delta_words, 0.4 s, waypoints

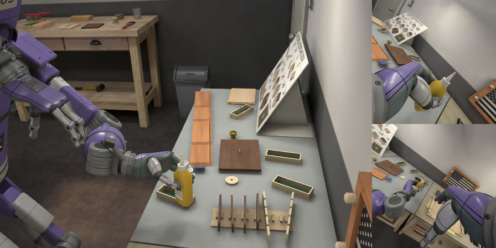R -292 348 651, 0 100 0, 98 0 -22, 96, tips 15 -12 123, 21 106 124, 4 106 125, -13 107 122. L -36 515 697, 69 26 -68, -70 0 -71, 28, tips 15 -23 124, 21 -65 126, 4 -66 125, -13 -66 121. Base. Camera 1507, -3 46 89, 100 6 0

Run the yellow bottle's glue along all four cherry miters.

R right 0 L right 0 close 14t501485497i500509497m500502499r500502500 B501507500
